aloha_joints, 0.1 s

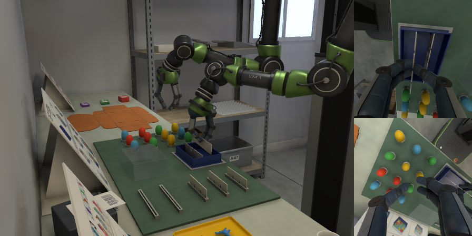R joints 13 -6 117 -23 -79 -145, 450 -350 967, 0 0 -100, -64 77 0, 16, tips 0 -17 145, 12 16 146, -12 16 146. L joints -54 11 84 -28 -72 -121, 398 -160 882, -8 -5 -100, 100 0 -8, 0, tips 0 7 144, 12 -7 146, -12 -7 146. Torso joints 736. Base. Camera 905 803 1266, -38 -88 -27, -92 40 -2
[-0.949, 0.190, 1.471, -0.489, -1.265, -2.120, 0.00, 0.000, 0.007, 0.144, 0.012, -0.007, 0.146, -0.012, -0.007, 0.146, 0.225, -0.104, 2.049, -0.407, -1.371, -2.527, 0.13, 0.000, -0.017, 0.145, 0.012, 0.016, 0.146, -0.012, 0.016, 0.146, 0.736, 0.000, 0.000, 0.000]

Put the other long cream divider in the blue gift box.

[-0.945, 0.186, 1.460, -0.491, -1.251, -2.115, 0.00, 0.000, -0.005, 0.138, 0.012, 0.005, 0.141, -0.012, 0.005, 0.141, 0.225, -0.104, 2.049, -0.407, -1.372, -2.527, 0.13, 0.000, -0.017, 0.146, 0.012, 0.016, 0.147, -0.012, 0.016, 0.147, 0.736, 0.000, 0.000, 0.000]
